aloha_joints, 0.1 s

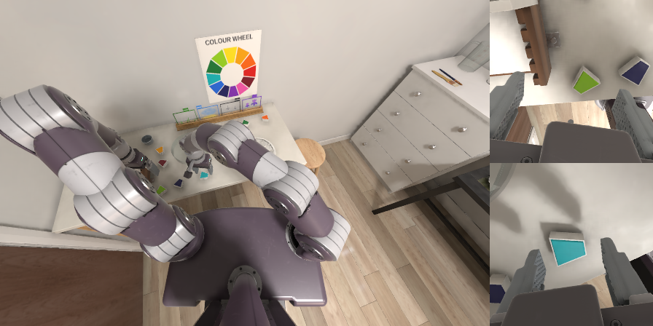R joints -52 48 23 66 0 44 57, 367 198 855, 0 0 -100, -9 -100 0, 60. L joints 43 18 26 104 0 32 -43, 323 433 930, 0 0 -100, 0 -100 0, 94. Torso joints 701. Base. Head 0 60. Camera 8 3 1560, 50 0 -87, 0 -100 0
[0.747, 0.312, 0.454, 1.817, -0.001, 0.560, -0.746, 1.00, -0.899, 0.838, 0.393, 1.145, 0.000, 0.765, 0.987, 0.64, 0.701, 0.000, 0.000, 0.000, -0.001, 1.051]

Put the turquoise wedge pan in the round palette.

[0.747, 0.312, 0.454, 1.816, -0.001, 0.560, -0.746, 1.00, -0.904, 0.852, 0.393, 1.136, 0.000, 0.760, 0.991, 0.64, 0.701, 0.000, 0.000, 0.000, -0.001, 1.050]
